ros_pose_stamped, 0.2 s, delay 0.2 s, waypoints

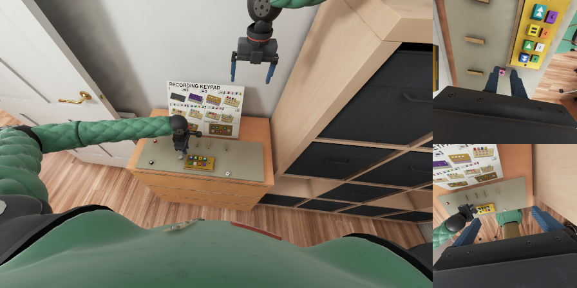R 637 -59 461, 0 0 -100, 0 -100 0, 110. L 557 217 64, 0 -1 -100, -100 7 0, 24. Camera 134 10 804, 54 5 -84, 10 -100 0
right_pose: {position: {x: 0.6371, y: -0.0594, z: 0.4609}, orientation: {x: 1.000, y: 0.000, z: -0.001, w: 0.001}}
right_gripper: {position: 0.1100}
left_pose: {position: {x: 0.5566, y: 0.2169, z: 0.0641}, orientation: {x: 0.683, y: -0.730, z: 0.002, w: 0.002}}
left_gripper: {position: 0.0242}

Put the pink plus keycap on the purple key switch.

right_pose: {position: {x: 0.6372, y: -0.0609, z: 0.4605}, orientation: {x: 1.000, y: 0.000, z: -0.001, w: 0.000}}
left_pose: {position: {x: 0.5616, y: 0.2318, z: 0.0507}, orientation: {x: 0.681, y: -0.732, z: 0.000, w: -0.003}}
